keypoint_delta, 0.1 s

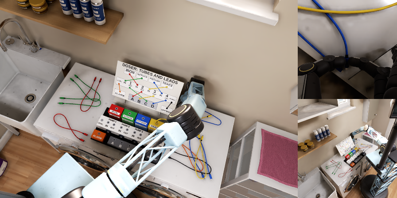R 320 1380 684, -2 100 -4, -92 -4 -40, 4, tips 0 -16 157, 30 111 167, 0 11 160, -30 110 168. Base. Camera 1401, 4 88 48, 100 -5 0

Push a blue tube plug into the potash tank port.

R501495499495500499503501502t500507497i500492505m500489495r500492505 B500500500
